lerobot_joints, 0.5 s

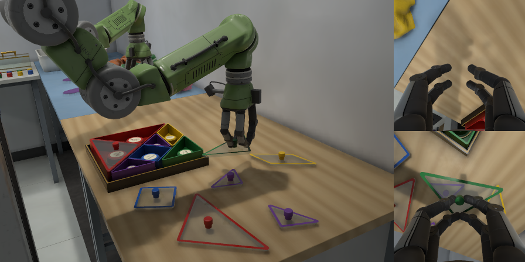R joints -3 -10 31 89 125 140 97, 445 -178 98, 0 -1 -100, 85 53 0, 11, tips 18 -13 146, 18 15 146, -18 6 143, -18 -5 143. L joints 38 -11 58 60 130 134 -139, 411 454 135, 0 0 -100, 63 -78 0, 30, tips 18 23 146, 18 -23 146, -18 -23 147, -18 23 147. Torso joints 807. Base. Camera 2 -852 444, 41 84 -36, 89 -45 -5
{"right_j1.pos": -3.2, "right_j2.pos": -10.2, "right_j3.pos": 30.9, "right_j4.pos": 88.8, "right_j5.pos": 125.5, "right_j6.pos": 140.3, "right_j7.pos": 97.2, "right_grip.pos": 9, "right_thumb_x.pos": 18.4, "right_thumb_y.pos": -12.5, "right_thumb_z.pos": 146.5, "right_index_x.pos": 18.4, "right_index_y.pos": 14.8, "right_index_z.pos": 146.3, "right_middle_x.pos": -18.4, "right_middle_y.pos": 6.1, "right_middle_z.pos": 143.1, "right_ring_x.pos": -18.4, "right_ring_y.pos": -4.6, "right_ring_z.pos": 143.2, "left_j1.pos": 37.8, "left_j2.pos": -11.3, "left_j3.pos": 57.6, "left_j4.pos": 59.6, "left_j5.pos": 130.1, "left_j6.pos": 134.4, "left_j7.pos": -138.7, "left_grip.pos": 24, "left_thumb_x.pos": 18.2, "left_thumb_y.pos": 23.0, "left_thumb_z.pos": 146.2, "left_index_x.pos": 18.4, "left_index_y.pos": -22.9, "left_index_z.pos": 146.5, "left_middle_x.pos": -18.4, "left_middle_y.pos": -22.7, "left_middle_z.pos": 146.7, "left_ring_x.pos": -18.4, "left_ring_y.pos": 22.8, "left_ring_z.pos": 146.7, "t1.pos": 806.7, "forward.pos": 0.0, "left.pos": 0.0, "turn_left.pos": 0.0}

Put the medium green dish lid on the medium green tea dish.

{"right_j1.pos": -24.8, "right_j2.pos": -14.8, "right_j3.pos": 30.4, "right_j4.pos": 93.5, "right_j5.pos": 126.0, "right_j6.pos": 140.3, "right_j7.pos": 97.3, "right_grip.pos": 0, "right_thumb_x.pos": 18.4, "right_thumb_y.pos": 5.2, "right_thumb_z.pos": 138.4, "right_index_x.pos": 18.4, "right_index_y.pos": -10.5, "right_index_z.pos": 134.5, "right_middle_x.pos": -18.4, "right_middle_y.pos": -9.6, "right_middle_z.pos": 134.9, "right_ring_x.pos": -18.4, "right_ring_y.pos": 11.7, "right_ring_z.pos": 134.1, "left_j1.pos": 37.8, "left_j2.pos": -11.2, "left_j3.pos": 57.5, "left_j4.pos": 59.6, "left_j5.pos": 130.1, "left_j6.pos": 134.3, "left_j7.pos": -138.6, "left_grip.pos": 24, "left_thumb_x.pos": 18.2, "left_thumb_y.pos": 23.2, "left_thumb_z.pos": 146.3, "left_index_x.pos": 18.4, "left_index_y.pos": -23.3, "left_index_z.pos": 146.4, "left_middle_x.pos": -18.4, "left_middle_y.pos": -23.1, "left_middle_z.pos": 146.8, "left_ring_x.pos": -18.4, "left_ring_y.pos": 23.2, "left_ring_z.pos": 146.7, "t1.pos": 806.7, "forward.pos": -0.1, "left.pos": -0.1, "turn_left.pos": 0.0}
